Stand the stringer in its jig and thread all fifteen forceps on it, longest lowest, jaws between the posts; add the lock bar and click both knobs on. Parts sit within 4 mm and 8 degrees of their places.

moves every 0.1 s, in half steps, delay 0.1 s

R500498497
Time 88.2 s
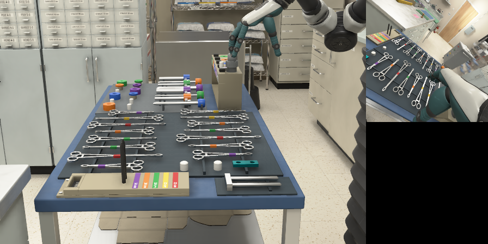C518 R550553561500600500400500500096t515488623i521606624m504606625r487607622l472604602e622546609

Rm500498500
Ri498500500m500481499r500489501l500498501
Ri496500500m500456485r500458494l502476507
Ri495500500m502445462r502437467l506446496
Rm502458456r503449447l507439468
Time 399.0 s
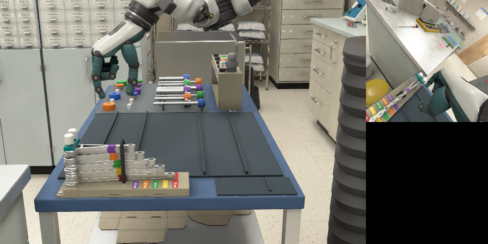C518 R467558477500600500406500465025t515519625i515575626m507544574r490540566l479539560e523524560

hold
hold
hold
hold
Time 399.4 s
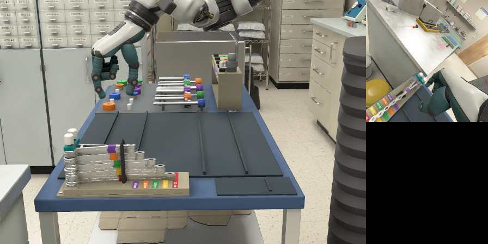C518 R467557477500600500406500465025t515519625i515575626m507544574r490540566l479539560e523524560

done
